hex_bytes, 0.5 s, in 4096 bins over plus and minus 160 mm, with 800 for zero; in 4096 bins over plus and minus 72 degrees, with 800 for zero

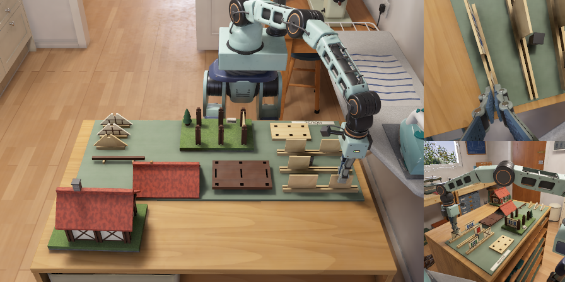R 403 997 974, -2 100 1, 2 -1 100, 3. Base. Camera 1069, 0 66 75, 100 0 0

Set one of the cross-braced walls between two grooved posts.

98F8EE5318087FF6FFFFF800800800
